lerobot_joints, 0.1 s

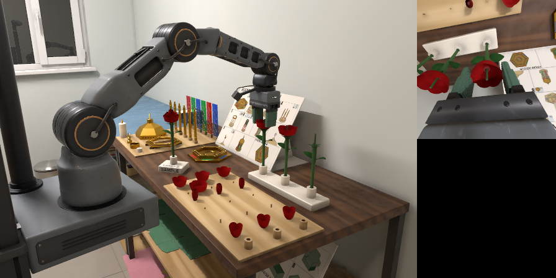R joints 0 48 60 0 71 8, 649 -2 213, 1 0 -100, 13 99 0, 56. Torso joints 586. Base. Camera -167 -760 476, 58 76 -28, 79 -61 -2
{"j1.pos": 0.2, "j2.pos": 48.0, "j3.pos": 60.4, "j4.pos": -0.1, "j5.pos": 71.2, "j6.pos": 7.5, "grip.pos": 59, "t1.pos": 586.1, "forward.pos": 0.0, "left.pos": 0.0, "turn_left.pos": 0.0}

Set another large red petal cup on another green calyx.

{"j1.pos": 0.2, "j2.pos": 48.1, "j3.pos": 60.3, "j4.pos": -0.1, "j5.pos": 71.2, "j6.pos": 7.5, "grip.pos": 73, "t1.pos": 586.0, "forward.pos": 0.0, "left.pos": 0.0, "turn_left.pos": 0.0}
